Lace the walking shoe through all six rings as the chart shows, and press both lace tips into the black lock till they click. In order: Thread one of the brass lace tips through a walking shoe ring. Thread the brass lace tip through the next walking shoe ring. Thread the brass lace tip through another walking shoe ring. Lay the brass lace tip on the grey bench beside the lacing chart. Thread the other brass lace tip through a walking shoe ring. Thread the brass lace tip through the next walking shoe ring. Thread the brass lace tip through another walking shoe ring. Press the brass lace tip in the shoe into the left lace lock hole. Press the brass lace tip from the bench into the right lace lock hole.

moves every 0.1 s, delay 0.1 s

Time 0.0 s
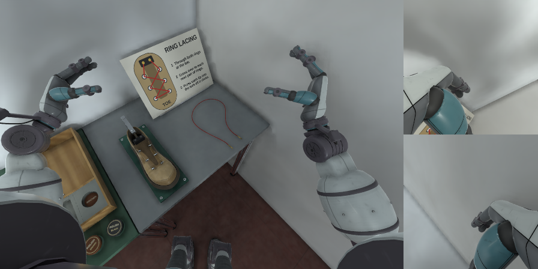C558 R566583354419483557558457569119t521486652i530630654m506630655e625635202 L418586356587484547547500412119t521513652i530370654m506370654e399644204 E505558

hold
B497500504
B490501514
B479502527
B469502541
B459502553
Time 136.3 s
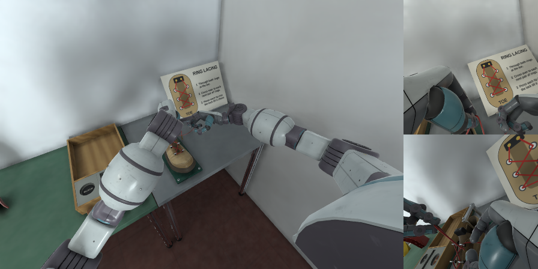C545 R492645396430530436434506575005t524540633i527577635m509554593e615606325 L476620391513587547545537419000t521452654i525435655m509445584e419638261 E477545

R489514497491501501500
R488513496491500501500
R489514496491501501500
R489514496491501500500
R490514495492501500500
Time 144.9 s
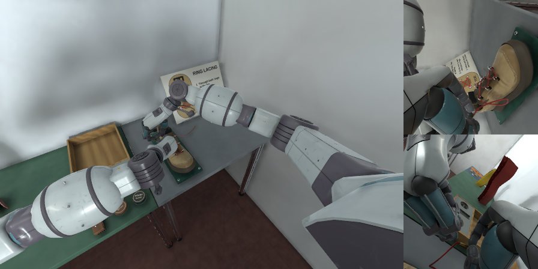C545 R450641380478597500417481448000t524549633i528566636m509556579e580599345 L457635366442554561428501431007t521461653i523422655m509446593e372606254 E477545

hold
hold
hold
hold
hold
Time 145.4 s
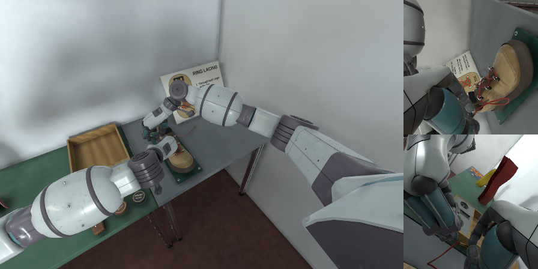C545 R450641380478597500417481448000t524549633i528566636m509556579e580599345 L457634366443554561428501431007t521461653i523422655m509446593e372606254 E477545

hold
L500503505501503500500
L499505509503506501500
L497506511503508502500e493493496
L497506511503507502500e493492497
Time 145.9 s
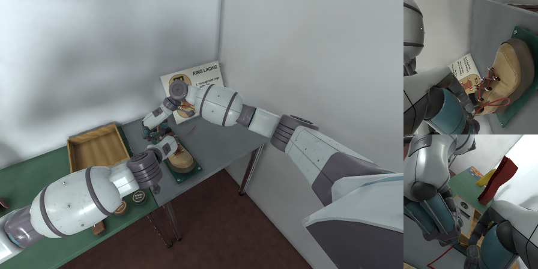C545 R450641380478597500417481448000t524549633i528566636m509556579e580599345 L457636368445552565424502435007t521461653i523422655m509446593e371605253 E477545

L497505511503505502500
L498505508502504501500
Rt501507497i501491494 L497504507
L497501506
L498501504
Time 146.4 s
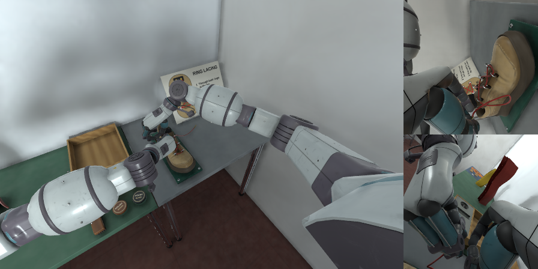C545 R450641380478597500417481448000t524549633i528566636m509556579e579599345 L455638374449549571420502441007t521461653i523422655m509446593e370603253 E477545

hold
hold
hold
hold
hold
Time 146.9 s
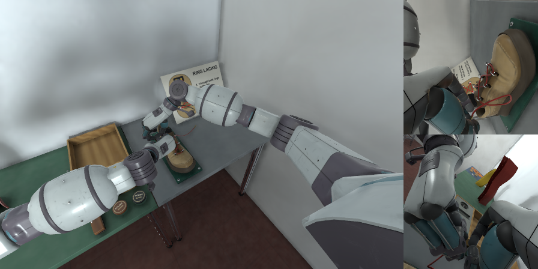C545 R450641380478597500417481448000t524548633i528566636m509556579e579599345 L455638374449549571419502441007t521461653i523422655m509446593e370603253 E477545

hold
Lt500498500i500501500
Lt500495500i500504500
Lt500495500
Lt500495500i500504500
Lt500495500i500504500
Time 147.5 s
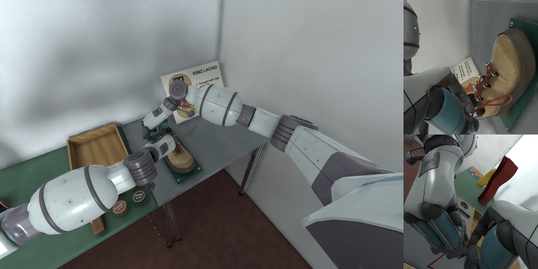C545 R450641380478597500417481448000t524548633i528566636m509556579e580599345 L455638374449549571419502441001t521457653i524426655m509446593e370603253 E477545

Lt500495500i500504500
Lt500495500i501505500
Lt500501500i501505500
Li501505500
Lt500495499i500503499
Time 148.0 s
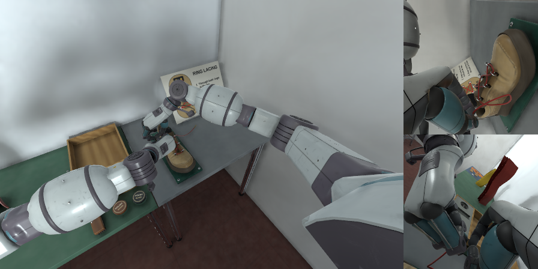C545 R450641380478597500417481448000t524548633i528566636m509556579e580599345 L455638374449549571419502441000t521454654i525431655m509446593e370603253 E477545

L500500500t501490498i501506498m500500497
Lt501486496i501509496m500501496
hold
Lm500500496
Rt501506497 Lm500500496
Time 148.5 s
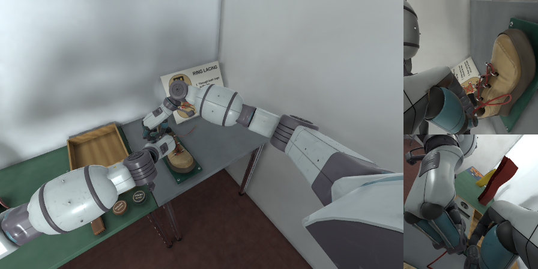C545 R450641380478597500417481448000t524548633i528566636m509556579e580599345 L455638374449549571420502441000t521451653i525432655m509446589e370603253 E477545

Rt501503499i501496498 Lm500500496
R499499500t500499500i500501500 L500499499m500500496
R499498500 L500498499
R500497500t500499500 L500498500m500500496
R500496501t500498500i500503500m500499502 L500498500
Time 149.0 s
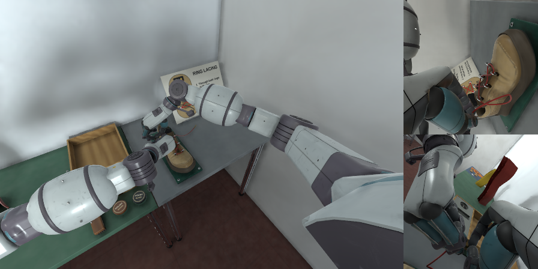C545 R450641380478597500417481448000t524547634i528566636m509556579e579598345 L455638374449549571419502441000t521451653i525432655m509446583e369603253 E477545

R499495503t500496500i499505500m500499503 L500497500m500499497
R499490505t500493500i499508500m500500507 L500495500499500499500
R499485508t500494500i499507500m500500507 L500493501499499497500
R502484516m500500508 L501489503497495491500
R507487523t500499500m500500506 L504488504494490482500
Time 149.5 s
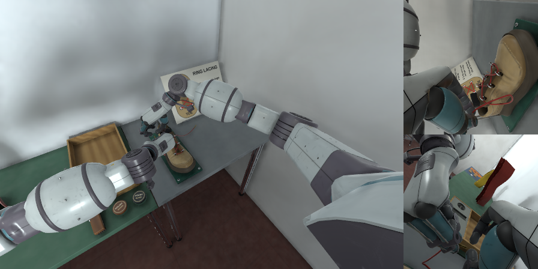C545 R450636383477597500417481448004t524540634i527575636m509555587e579597347 L455635374450551570420504440000t521451653i525432655m509445580e369602253 E477545

R512491528m499500505 L504487507492487476500
R514495530499500500500 L504489508491485472500e508508505
R516500529498500501500 L501490508491484471500
R518503527497500501500 L499491508491483469500
R520506526496501500500e498495503 L498492507491483468500
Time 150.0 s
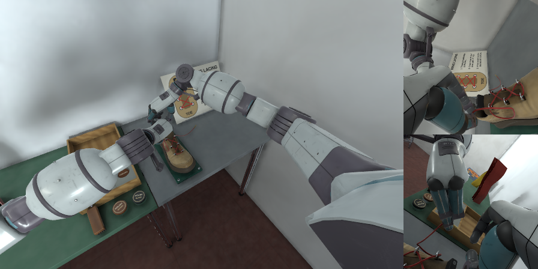C545 R457633397476597498417479448005t524540634i526576636m508555592e576593348 L457630377466581548446525420000t521451653i525432655m509445580e373605256 E477545

R520507526495501500500e496494503 L498494507490483468500
R521508526495500501500 L496494508490483468500
R521510526495500501500 L496496508491483468500
R521510526496500500500 L496497507491483468500
R520508525496501500500 L497497507491483468500e510517493
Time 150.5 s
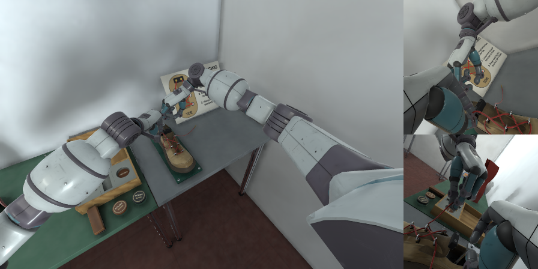C545 R468637410475596489417472451005t524540634i526576636m508555592e573592350 L457628380509596528490528405000t521451653i525432655m509445580e378613254 E477545

R518507523496501500500 L496497508491483470500
R517507520496500500500 L497500510491484471500
R513505515497500500500 L498502516492486473500
R508503510 L498504521493487476500
R504502506 L498506524494489480500
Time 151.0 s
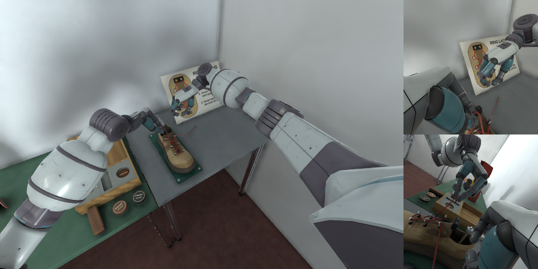C545 R476640420473595482418468453005t524540634i526576636m508555592e566589352 L458627385552583521528507404000t521451653i525432655m509445580e385622251 E477545

L499508525495490483500
L499510520497493488500
L499513512498496494500
L498511505
hold
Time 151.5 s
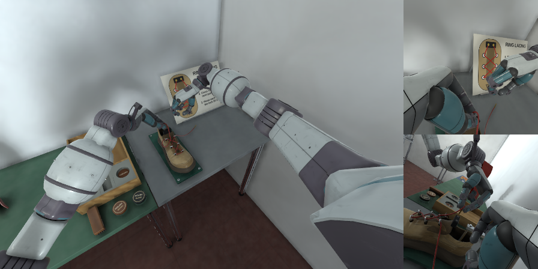C545 R477641421474595482417468453005t524540634i526576636m508555592e565589352 L458632395567571522539491408000t521451653i525432655m509445580e394627254 E477545

hold
hold
L501502501500500501500
L502503502500499502500
L501503501
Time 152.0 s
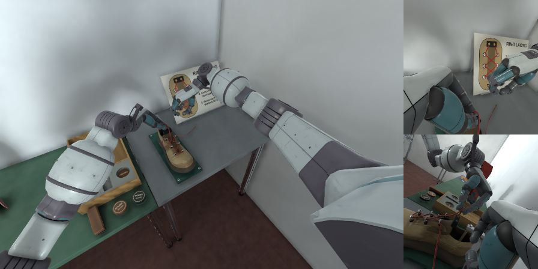C545 R477641421474595482417469453005t524540634i526576636m508555592e565589352 L458633396566572522540492408000t521451653i525432655m509445580e394628255 E477545

L500503500
L499504499
L499504499
hold
hold
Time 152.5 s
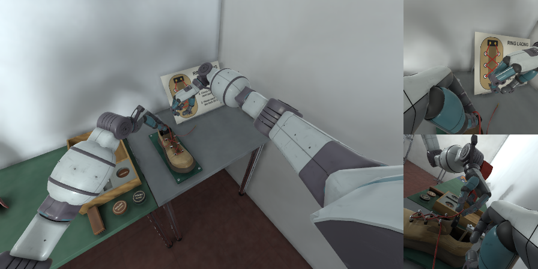C545 R477640421474595482417469453005t524540634i526576636m508555592e565589352 L458634396565572523540493409000t521451653i525432655m509445580e395628254 E477545

hold
L500502500t502486496i502513496m500499499
L500503500t502485495i502514495
hold
hold
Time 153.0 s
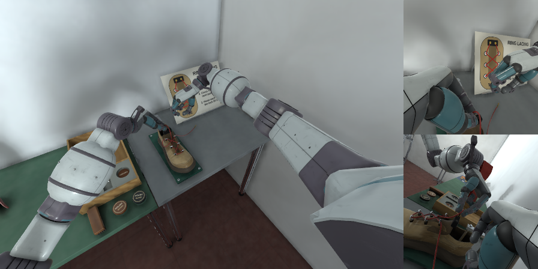C545 R477641421474595482417469453005t524540634i526576636m508555592e565589352 L458635396565572523540493409000t521451653i525432655m509444579e395628254 E477545

hold
hold
L500503500
hold
hold
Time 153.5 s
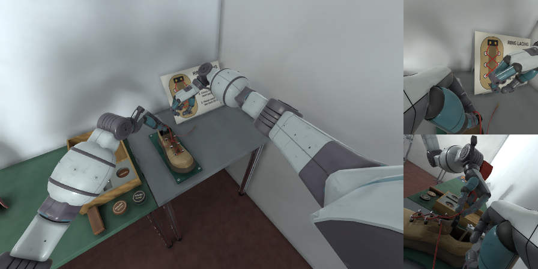C545 R477641421474595482417469453005t524540634i526576636m508555592e565589352 L458635396565572523540493409000t521451653i525432655m509444579e395629254 E477545

hold
L500503501
L501504501
hold
hold
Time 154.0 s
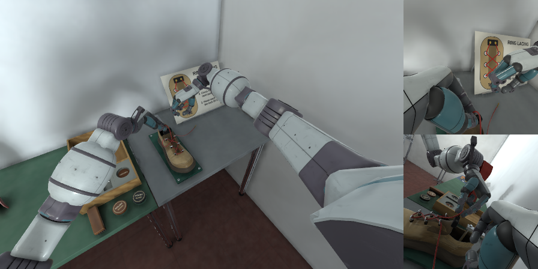C545 R477641421474595482417469453005t524540634i526576636m508555592e565589352 L458635396565572523540493409000t521451653i525432655m509444579e395629254 E477545

L500503500
hold
hold
L500504500
hold
hold
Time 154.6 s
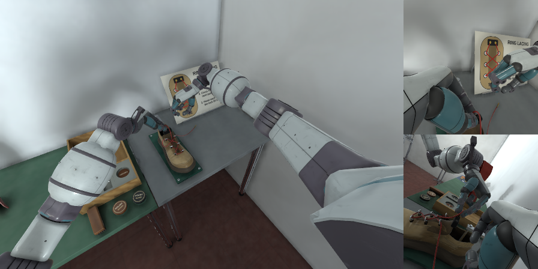C545 R477641421474595482417469453005t524540634i526576636m508555592e565589352 L458635396565572523540493409000t521451653i525432655m509444579e395629254 E477545

hold
hold
L500503500
L500504500
hold
hold
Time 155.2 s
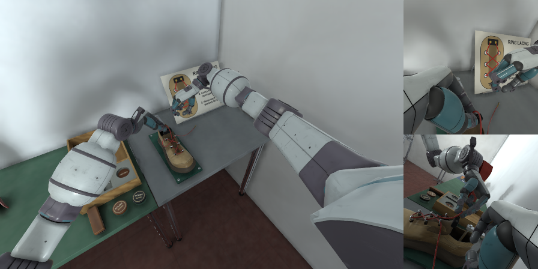C545 R477640421474595483417469453005t524540634i526576636m508555592e565589352 L458636396565572523540493409000t521451653i525432655m509444579e395629254 E477545

hold
L501500500
L501497500
hold
hold
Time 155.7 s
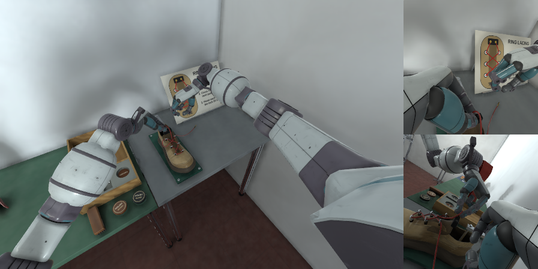C545 R477641421474595482417469453005t524540634i526576636m508555592e565589352 L458636395565572523540493409000t520450653i525432655m509444579e395629254 E477545

hold
R500500499
R501502500500501500500
R505508505500507498500 L500500500t503491497i502509497m500500502
R510515511500513496500 L500502500t503502499i500499499m500501508
